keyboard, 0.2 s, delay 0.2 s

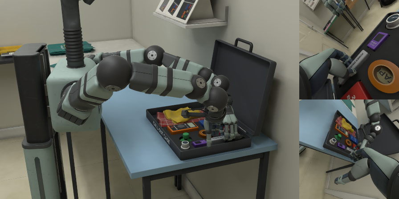R 180 548 1030, 0 100 1, 20 -1 98, 75, tips 13 -5 104, 17 83 105, 3 83 106, -11 84 102. L 265 637 1211, -5 100 -2, -25 0 97, 18, tips 13 -24 104, 18 -55 105, 3 -54 105, -10 -53 102. Base. Camera 1484, -1 37 93, 100 2 0

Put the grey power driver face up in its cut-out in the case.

L> z3 thumb 0 1 0 index 0 -1 0 middle 0 -1 0
